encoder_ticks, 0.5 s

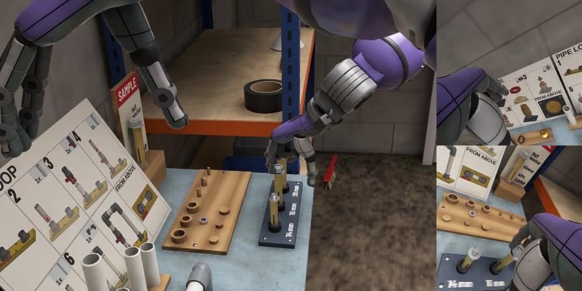R joints 84 105 -79 132 -137 65 -91, 358 -456 107, 0 0 -100, 72 -70 0, 50, tips 15 2 124, 16 90 126, 6 43 74, -10 40 66. L joints 141 11 -78 63 -104 94 -130, 603 4 448, 0 0 -100, -100 0 0, 96, tips 15 12 123, 21 -106 124, 4 -106 125, -13 -107 122. Torso joints 435. Base. Camera 527 355 597, -4 -89 -45, -99 8 -7
3005,3240,1154,3551,492,2785,1013,50,15,2,124,16,90,126,6,43,74,-10,40,66,3656,2168,1166,2760,859,3118,573,96,15,12,123,21,-106,124,4,-106,125,-13,-107,122,435,0,0,2048

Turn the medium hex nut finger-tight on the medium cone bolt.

2991,3298,1137,3559,486,2730,1004,51,15,2,124,15,93,125,7,43,74,-10,40,65,3655,2169,1166,2760,859,3117,572,96,15,12,123,21,-106,124,4,-106,125,-13,-107,122,435,0,0,2048
